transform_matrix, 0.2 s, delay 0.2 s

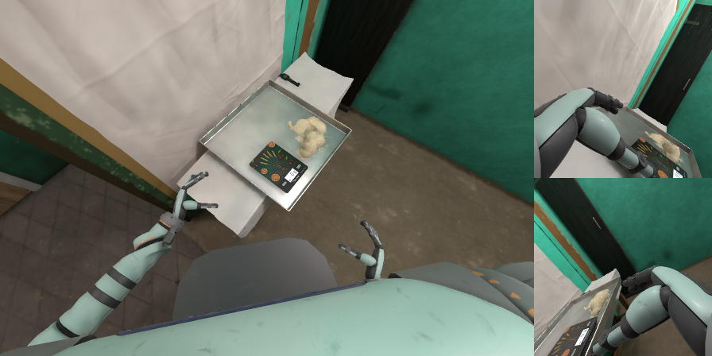R 182 -286 702, 86 49 -16, 49 -87 0, 81, tips 13 -10 103, 18 89 104, 3 90 105. L 375 103 716, 23 -96 -19, -96 -19 -20, 81, tips 13 10 103, 18 -89 104, 3 -89 105. Camera 171 -12 1258, 37 -10 -92, -17 -99 4
right matrix: 0.142 0.495 0.857 0.182 0.077 -0.869 0.488 -0.286 0.987 -0.003 -0.162 0.702; gripper: 0.081; thumb: 0.013 -0.010 0.103; index: 0.018 0.089 0.104; middle: 0.003 0.090 0.105
left matrix: -0.151 -0.962 0.227 0.375 -0.224 -0.190 -0.956 0.103 0.963 -0.195 -0.187 0.716; gripper: 0.081; thumb: 0.013 0.010 0.103; index: 0.018 -0.089 0.104; middle: 0.003 -0.089 0.105

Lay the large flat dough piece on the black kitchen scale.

right matrix: 0.134 0.494 0.859 0.183 0.078 -0.870 0.487 -0.286 0.988 0.001 -0.155 0.676
left matrix: -0.158 -0.961 0.228 0.376 -0.223 -0.191 -0.956 0.103 0.962 -0.202 -0.184 0.690
